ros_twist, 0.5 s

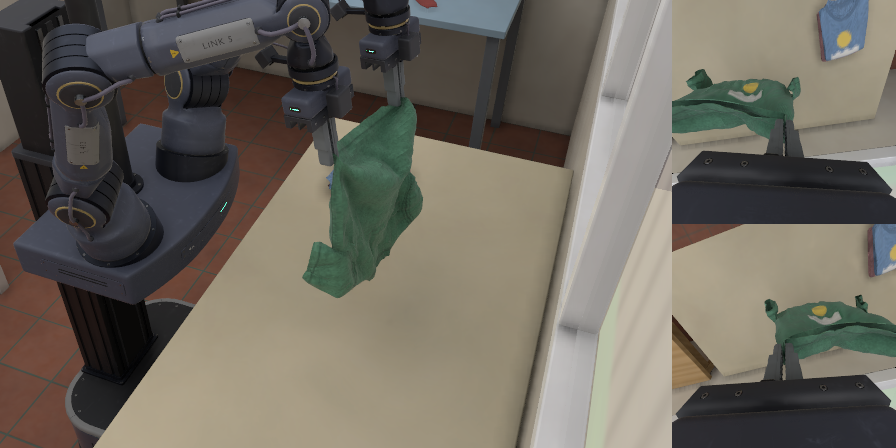R 501 -163 382, 16 0 -99, 20 98 3, 4. L 547 35 382, 16 0 -99, 25 97 4, 3. Base. Camera 802 -975 996, -25 71 -65, 94 35 2

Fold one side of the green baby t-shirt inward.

right_twist: {linear: {x: 0.075, y: -0.002, z: 0.015}, angular: {x: -0.06, y: -0.14, z: 0.28}}
right_gripper: {position: 0.006}
left_twist: {linear: {x: 0.011, y: 0.010, z: 0.016}, angular: {x: -0.08, y: -0.14, z: 0.35}}
left_gripper: {position: 0.000}
cmd_vel: {linear: {x: 0.000, y: 0.000}, angular: {z: 0.000}}
